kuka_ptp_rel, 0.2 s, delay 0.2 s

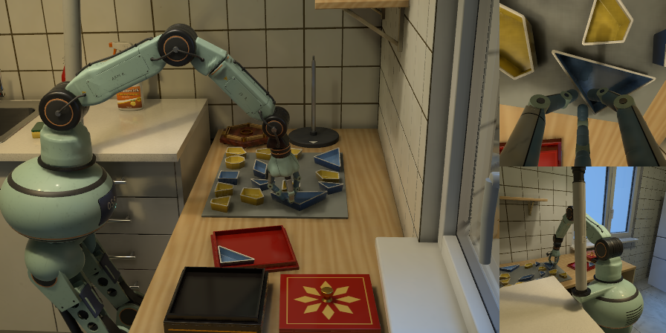R joints -4 52 80 11 35 7, 607 76 46, 12 13 -98, 97 -21 9, 18, tips 0 -17 146, 15 8 146, -15 9 147. Torso joints 294. Base. Camera 698 -1670 876, -11 92 -38, 99 10 -4

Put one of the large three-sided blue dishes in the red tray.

PTP_REL {A1 0.01, A2 0.44, A3 -0.09, A4 0.10, A5 -0.35, A6 -0.13}
GRIP(9.0)
SET_thumb({thumb_x 0.0, thumb_y 5.3, thumb_z 0.0})
SET_index({index_x -3.9, index_y -1.8, index_z 0.0})
SET_middle({middle_x 3.8, middle_y -2.8, middle_z 0.1})
